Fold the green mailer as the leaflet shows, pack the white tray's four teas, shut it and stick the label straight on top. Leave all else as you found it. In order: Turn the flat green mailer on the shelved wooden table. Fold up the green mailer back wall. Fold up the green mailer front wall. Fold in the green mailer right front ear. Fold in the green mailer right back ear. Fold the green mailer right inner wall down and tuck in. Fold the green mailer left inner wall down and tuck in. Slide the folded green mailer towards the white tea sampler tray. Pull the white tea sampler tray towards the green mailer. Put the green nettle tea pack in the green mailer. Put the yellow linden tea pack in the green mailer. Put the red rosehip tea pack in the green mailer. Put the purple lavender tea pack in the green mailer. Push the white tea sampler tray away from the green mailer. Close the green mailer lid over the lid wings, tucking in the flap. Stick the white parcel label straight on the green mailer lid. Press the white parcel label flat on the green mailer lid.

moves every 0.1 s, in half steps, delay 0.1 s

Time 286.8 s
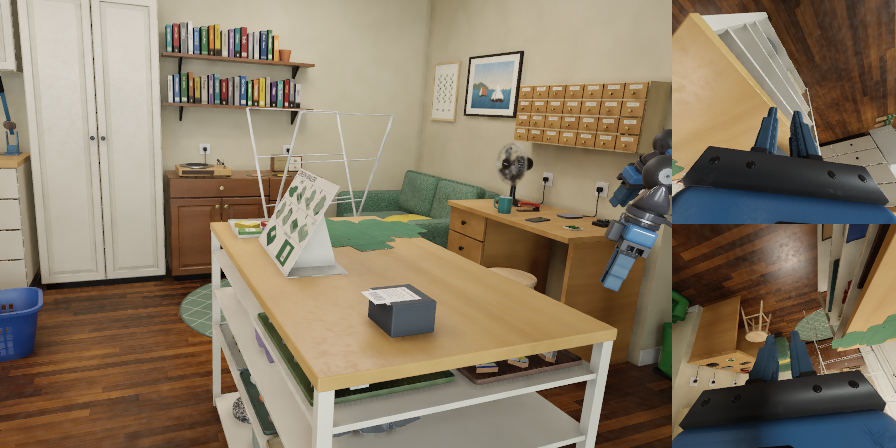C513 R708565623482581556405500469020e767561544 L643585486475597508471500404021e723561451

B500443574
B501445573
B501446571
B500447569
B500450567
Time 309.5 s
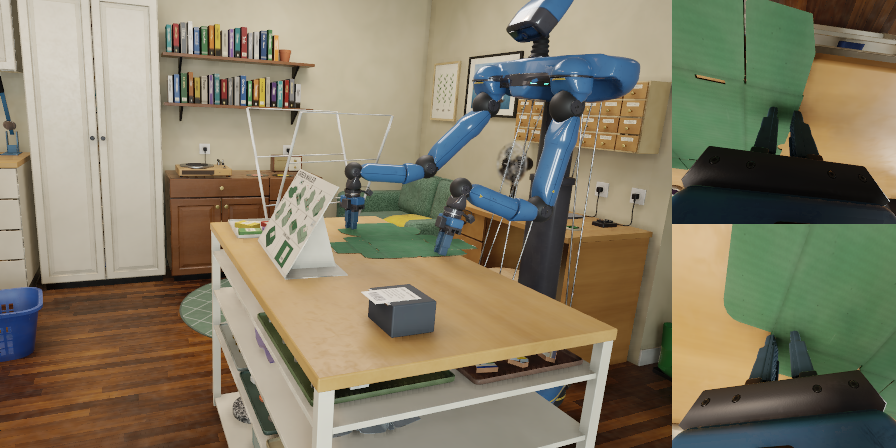C513 R521625755500600500574500433020e597559777 L597624671476597492532500405021e688585693

R485506475500490500500 L524512509501488497500
R485506475500490500500 L523512507501488497500
R487506475500490500500 L522512508501488497500
R488506477500490500500 L522512509501488497500
R489506480500490500500 L518512509501492497500
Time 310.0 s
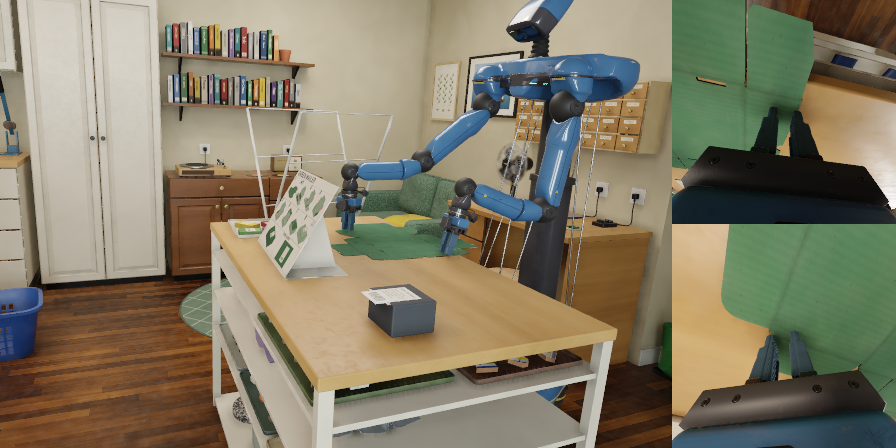C513 R518625749500600500580500441020e592552773 L602624673477597489542500409021e692586695

R493506485 L515512506501494497500
R497506491500498500500
hold
hold
R506482498500502500500 L493486498501504497500
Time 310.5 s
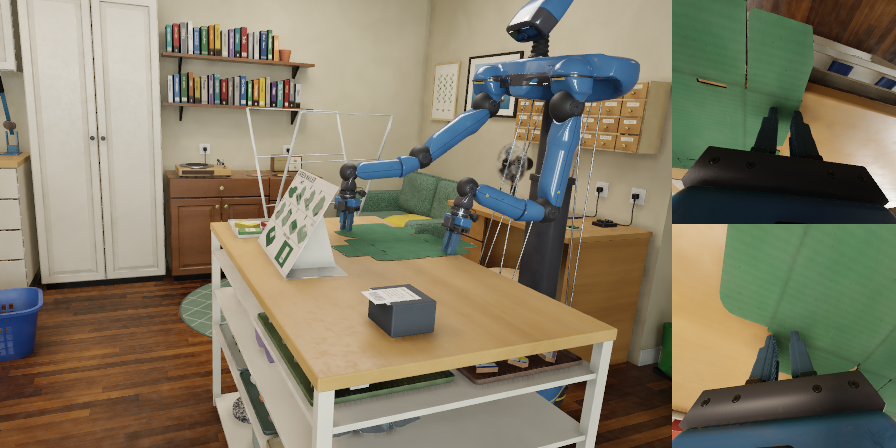C513 R517625746500600500583500444020e590550772 L604624674477597488545500411021e694586695

R518460498500506500500 L477464495502510499500
R547466497500518500500 L442466484501524508500
R581484496500530500500 L414482476499538511500
R599492494500534500500 L397490471500544513500
R606494494500538500500 L389492470501548515500
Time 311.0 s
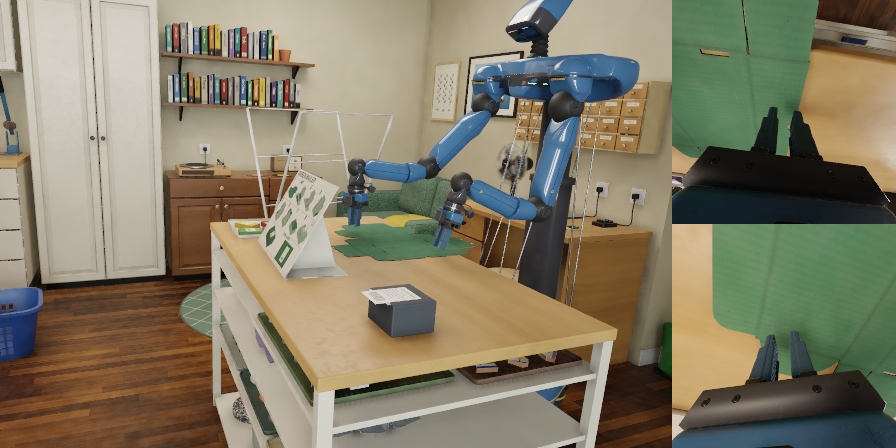C513 R530619745500600500573500431020e607567775 L589618670471595495524502403021e679583691

R606498494500538500500 L387494471501548515500
R604500495499536498500 L391496471501546515500
R597502495499536498500 L400498472501544515500
R593502494499534498500 L407500474498540513500
R589502495499532498500 L408500478498540513500
